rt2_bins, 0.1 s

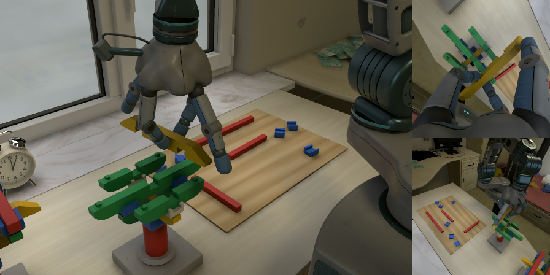R 389 246 263, 10 1 -99, 9 -100 0, 12, tips 0 -15 157, 107 0 151, 0 16 157, -108 0 150. Base. Camera -33 565 568, 63 -59 -51, -68 -73 1

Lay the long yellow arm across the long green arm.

0 125 136 121 128 128 122 255 128 128 128 128 128 128 128 128 128 128 128 128 128 128 128
